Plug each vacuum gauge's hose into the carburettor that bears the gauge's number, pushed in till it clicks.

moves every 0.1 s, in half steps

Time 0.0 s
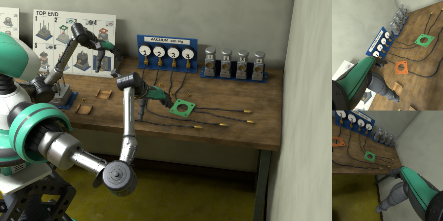C539 R477781593500600500573500568096t515488623i521606624m504606625r487607622l472604602e455769499 L425789679500600500427500432096t515512623i521394624m504394625r487393622l472396602e353805658

hold
Lm500502500
Li498500500m500519499r500511501l500502501
Li496500500m500544485r500542494l502524507
Li495500500m502555462r502563467l506554496
Lm502541456r503551448l507561468
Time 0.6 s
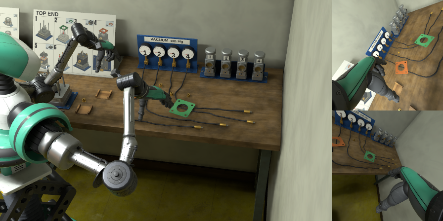C539 R477781593500600500573500568096t515488623i521606624m504606625r487607622l472604602e455769499 L425789679500600500427500432076t515512623i517395624m505447600r488449603l476437606e353805658

Li498500500m502518469l504538454
Ll502511463
Lm500501494l500500484
Lm500500495r500500495l501500494
R500496500 L500494500l500500498
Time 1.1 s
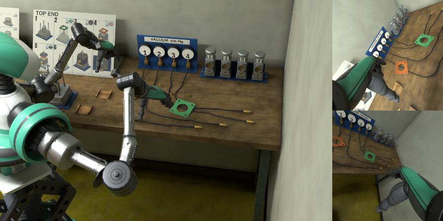C539 R477781593500600500573500568096t515488623i521606624m504606625r487607622l472604602e455769499 L425789679500600500427500432072t515512623i516395624m506456575r490460568l479461560e353805658

R498484500e498484498 L498484500r500500498e500486496
R498472498e496468496 L498472498r500499499e496472494
R498458498e494456496 L498458498e495458492
R498452498e496456500 L498452498e497452492
R498442500e498454504 L500442500e501446492
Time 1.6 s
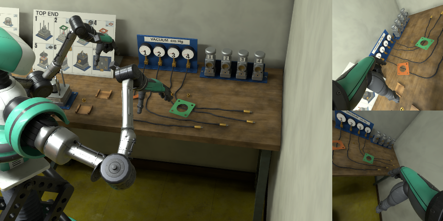C539 R476771592500600500573500568096t515488623i521606624m504606625r487607622l472604602e455762499 L425779679500600500427500432072t515512623i516394624m506456574r490459566l479461560e353797657

R500450502e496456502 L500450500e497448492
R500452502500500498500e496454500 L500454502e494450494
R500456500e496456498 L500458502e492454493
R500456500e496456500 L500454500e494454494
R500458500e496456500 L500456500e494454494
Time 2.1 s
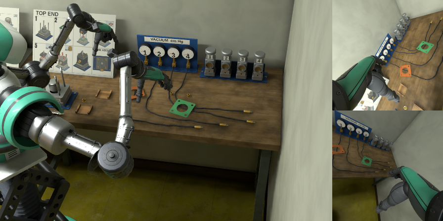C539 R476759592501600500573499568096t515488623i521606624m504606625r487607622l472604602e454750500 L425767679500600500427500432072t515512623i516394624m506456574r490459566l479461560e353784655

R500460500e496454498 L500460500e492456493
R500460500e496454498 L500460500e494458494
R500458502e498456500 L500460500e496458494
R500458500e498458500 L500460500e496458494
R500462500e496456498 L500460500e494458494
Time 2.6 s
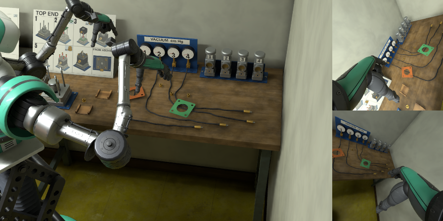C539 R476748592501600500573499568096t515488623i521606624m504606625r487607622l472604602e453738500 L425756679500600500427500432072t515512623i516394624m506456574r490459566l479461560e352772653

R500458500500500502500e496454498 L500458500e496454496
R500456500e498452500 L500458500e496456496
R500458500e498454498 L500460500e498458496
R500464502e498458498 L500464500e498462494
R500472502e496460496 L500472500e494466494
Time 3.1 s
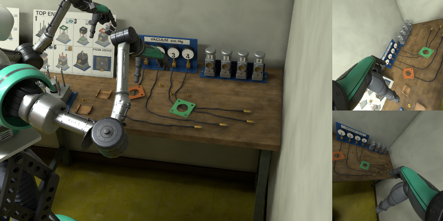C539 R476738593500600500573500568096t515488623i521606624m504606625r487607622l472604602e453727499 L425746679500600500427500432072t515512623i516394624m506456574r490459566l479461560e351761652

R500482500e496468494 L500482500e494476494
Re497484492
L500500500
R500500500
hold
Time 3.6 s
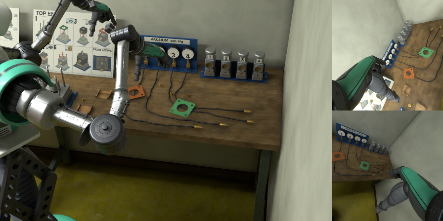C539 R477737593500600500573500568096t515488623i521606624m504606625r487607622l472604602e452723498 L425745679500600500427500432072t515512623i516394624m506456574r490459566l479461560e350758651

hold
B501500499
B504499494
B509498487
B514496479
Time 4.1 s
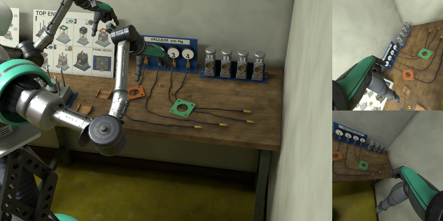C539 R478736590500600500575500566096t515488623i521606624m504606625r487607622l472604602e452723497 L429744678500600500425500434072t515512623i516394624m506456574r490459566l479461560e353758652

B519494472
B524492464
B529491458
B533490452
B536489447
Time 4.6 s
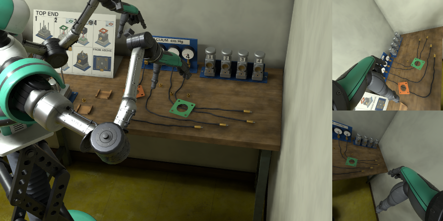C539 R494736577500600500584500554096t515488623i521606624m504606625r487607622l472604602e454723490 L458745671500600500416500445072t515512623i516394624m506456574r490459566l479461560e377758656

B538488443
B540487441
B541487439
B542487437
B542486437
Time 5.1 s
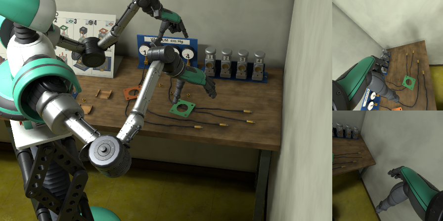C539 R513736554500600500594500535096t515488623i521606624m504606625r487607622l472604602e455723477 L499745653500600500406500465072t515512623i516394624m506456574r490459566l479461560e415758656

B541486438
B539487441
B537488444
B535489448
B532491453
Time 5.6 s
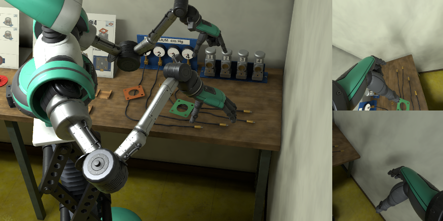C539 R526736528500600500599500515096t515488623i521606624m504606625r487607622l472604602e453723464 L532745628500600500401500485072t515512623i516394624m506456574r490459566l479461560e451758648

B528492459
B523493465
B518494472
B513496480
B508498489
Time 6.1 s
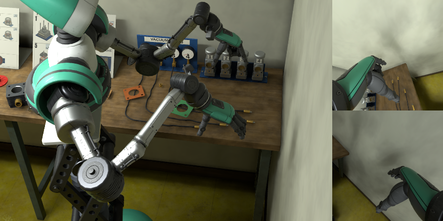C539 R531737513500600500600500505096t515488623i521606624m504606625r487607622l472604602e451723458 L547745613500600500400500495072t515512623i516394624m506456574r490459566l479461560e471758640

hold
B501500498
B502500498
B503500496
B504499495
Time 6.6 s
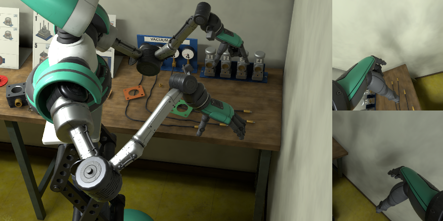C539 R530736513500600500600500504096t515488623i521606624m504606625r487607622l472604602e451723457 L547744612500600500400500496072t515512623i516394624m506456574r490459566l479461560e473758639

B505498493
B506498492
B507498490
B507498489
B508498488
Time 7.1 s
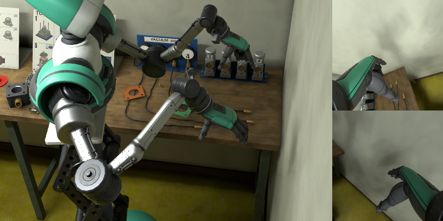C539 R532736508500600500600500500096t515488623i521606624m504606625r487607622l472604602e450723455 L552745606500600500400500500072t515512623i516394624m506456574r490459566l479461560e478758637

B509498487
B510498486
B510497486
B510497485
B510497484
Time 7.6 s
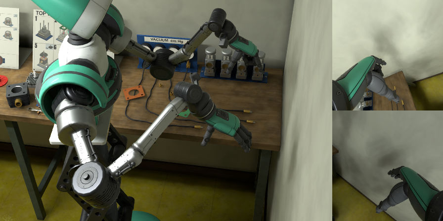C539 R533736501500600500600500495096t515488623i521606624m504606625r487607622l472604602e449723452 L559745598500600500400500505072t515512623i516394624m506456574r490459566l479461560e486758632

B510497484
B511497484
B511497484
B511497484
B511497485
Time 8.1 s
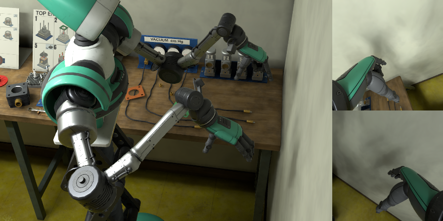C539 R534736493500600500599500489096t515488623i521606624m504606625r487607622l472604602e447723449 L565745588500600500401500510072t515512623i516394624m506456574r490459566l479461560e494758627

B510497485
B509497486
B509497486
B509498487
B508498488
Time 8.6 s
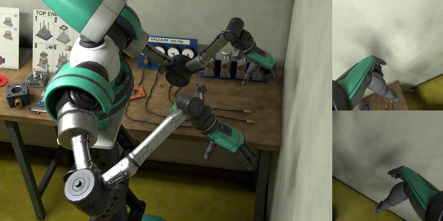C539 R534736486500600500599500484096t515488623i521606624m504606625r487607622l472604602e445723447 L570745580500600500401500515072t515512623i516394624m506456574r490459566l479461560e502758621

B507498490
B507498491
B506499492
B504499493
B503499495
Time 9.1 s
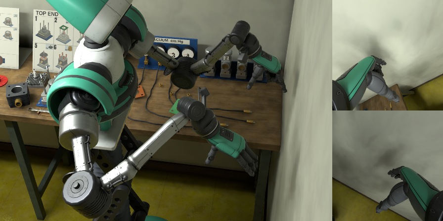C539 R535736482500600500598500482096t515488623i521606624m504606625r487607622l472604602e444723445 L573745574500600500402500518072t515512623i516394624m506456574r490459566l479461560e506758618

B502499497
hold
B501500499
B501500498
B502500497
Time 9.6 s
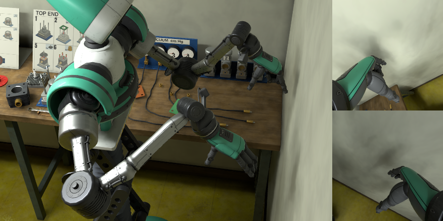C539 R534736481500600500598500481096t515488623i521606624m504606625r487607622l472604602e444723445 L574745573500600500402500519072t515512623i516394624m506456574r490459566l479461560e507758617

B503499496
R500500500 B504499495
B504499494
B504499493
B505498493
